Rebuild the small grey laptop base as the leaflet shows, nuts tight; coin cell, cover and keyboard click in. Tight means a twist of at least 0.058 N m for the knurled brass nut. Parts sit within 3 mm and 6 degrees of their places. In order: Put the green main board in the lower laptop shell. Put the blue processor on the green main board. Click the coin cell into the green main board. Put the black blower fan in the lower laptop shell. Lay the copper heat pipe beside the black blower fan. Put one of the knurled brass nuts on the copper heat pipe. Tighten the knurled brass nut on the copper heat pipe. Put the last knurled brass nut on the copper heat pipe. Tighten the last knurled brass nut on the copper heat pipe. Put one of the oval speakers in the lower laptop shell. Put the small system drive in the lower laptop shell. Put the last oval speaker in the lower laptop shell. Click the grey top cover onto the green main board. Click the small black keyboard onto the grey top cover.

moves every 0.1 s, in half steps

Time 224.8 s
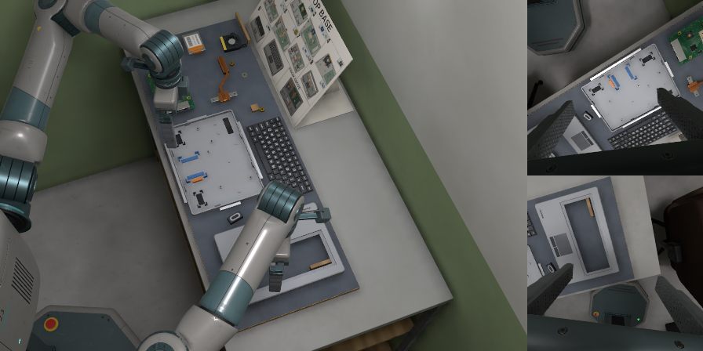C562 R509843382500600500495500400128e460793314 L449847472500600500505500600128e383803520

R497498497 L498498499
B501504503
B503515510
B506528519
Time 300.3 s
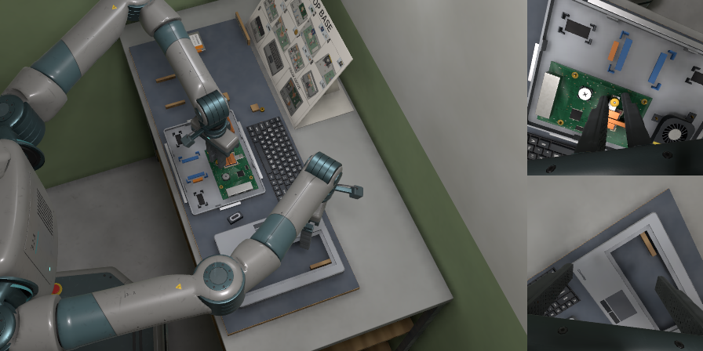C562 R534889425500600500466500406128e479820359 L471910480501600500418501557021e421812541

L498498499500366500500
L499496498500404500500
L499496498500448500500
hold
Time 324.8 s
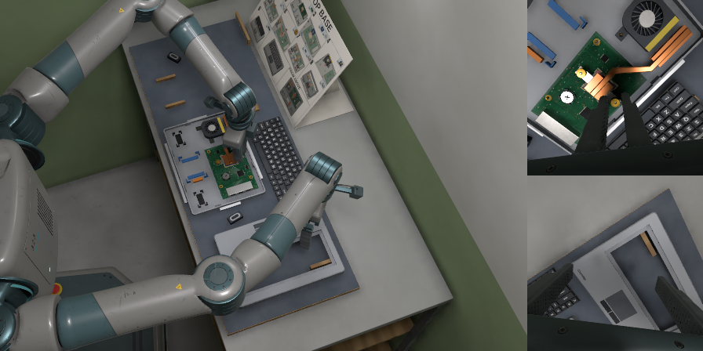C562 R534890425500600500466500406128e479820359 L487910486500600500532500595020e427807536

L498498499500354500500
L499496498500354500500
L499496498500354500500e507496494
L499496498500354500500
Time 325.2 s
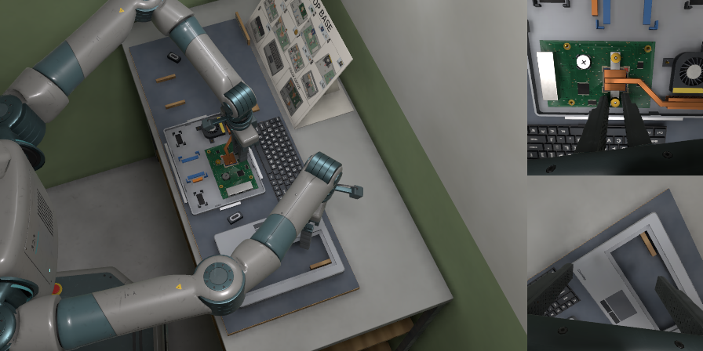C562 R534889425500600500466500406128e479820359 L487910486500600500442500582020e427807536

L498498499500354500500
L498498499500354500500e507496494
L498498499502362499500
L499496498502402499500
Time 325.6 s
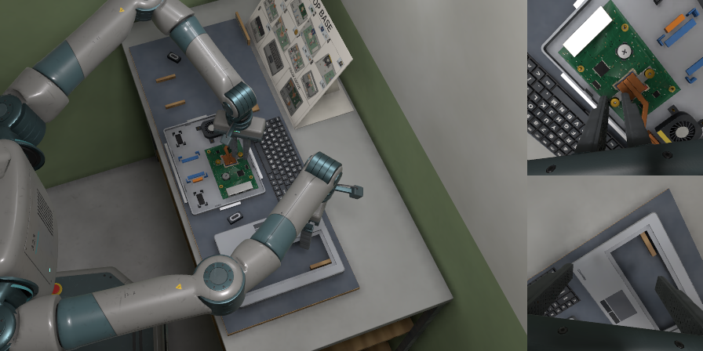C562 R534889425500600500466500406128e479820359 L487910486500600500401500512020e428805535

L497496497500446500500
L497498497
L498498499500494500479
hold
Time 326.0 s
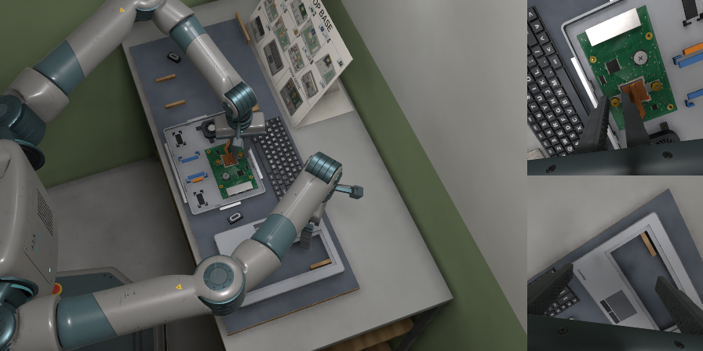C562 R534889425500600500466500406128e479820359 L487910486500600500401500489013e428805535

hold
hold
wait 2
L498498499500548500500
L498498499500594500500e502506499
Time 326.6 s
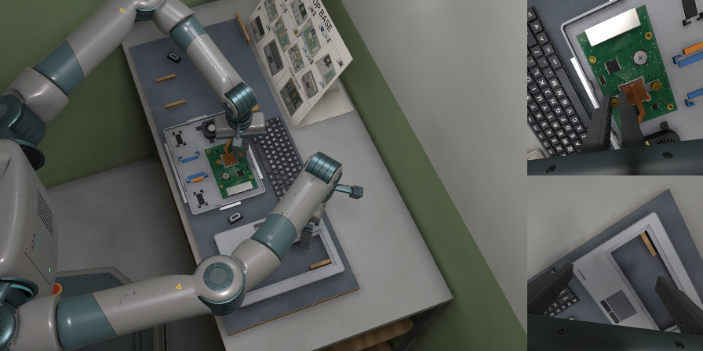C562 R534889425500600500466500406128e479820359 L487910486500600500400500494012e428806535

L498498499500630500500
L499498498500640500500e502504499
L499498498500644500500
L499498498500646500500e505504496
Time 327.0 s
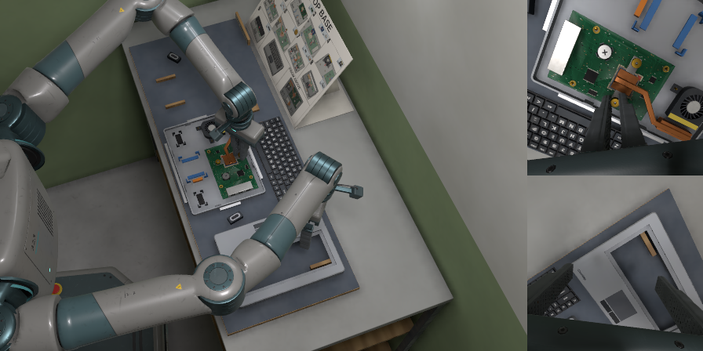C562 R534889425500600500466500406128e479820359 L487910486500600500424500565012e428806536

L499498498500646500500
L499498498500646500500
L499498496500646500500e502506499
L499498496500646500500
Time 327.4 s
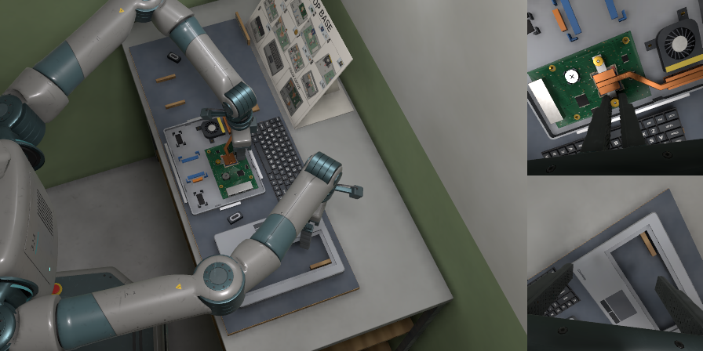C562 R534889425500600500466500406128e479820359 L487910486500600500497500600012e427807536

L499498496500646500500e505504496
L499498496500644500500
L498498499500644500500e502504499
L498498499500646500500
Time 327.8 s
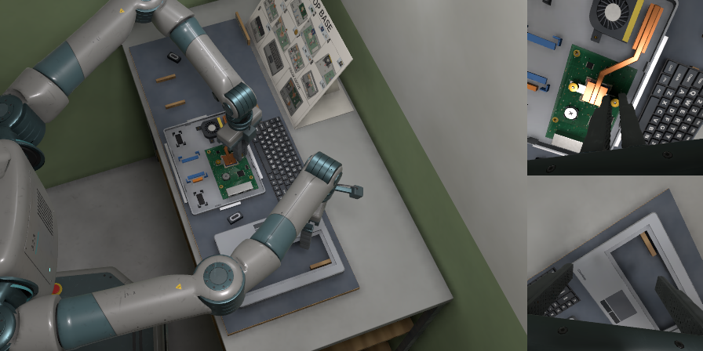C562 R534889425500600500466500406128e479820359 L487910486500600500572500569012e427808536

L498498499500646500500e502506499
L498498499500646500500
L498498499500646500500e503502497
L498498499500646500500
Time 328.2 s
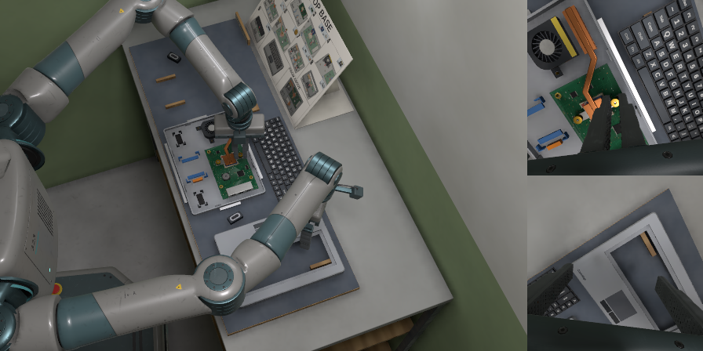C562 R534890425500600500465500406128e479820359 L487910486500600500600500493012e427809536

L498498499500646500500
L498496499500646500500e505504496
L498496499500646500500
L499496498500646500500
